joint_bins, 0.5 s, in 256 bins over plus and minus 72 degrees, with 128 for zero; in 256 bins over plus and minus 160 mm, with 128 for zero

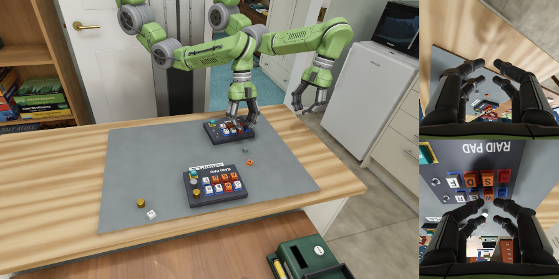R joints -47 12 30 71 127 120 86, 483 163 72, 32 5 -95, -12 99 1, 15, tips 19 -15 147, 18 15 147, -18 15 146, -18 -15 146. L joints 34 -11 71 52 136 146 -55, 469 388 111, 13 -20 -97, 84 54 0, 14, tips 18 15 147, 18 -15 147, -18 -15 147, -18 15 147. Torso joints 745. Base. Camera 1118 -107 546, -76 18 -63, 20 98 4

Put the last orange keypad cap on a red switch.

145 150 118 107 156 109 85 31 128 128 128 128 128 128 128 128 128 128 128 128 128 128 128 128 128 128 128 29 128 128 128 128 128 128 128 128 128 128 128 128 128 128 128 128
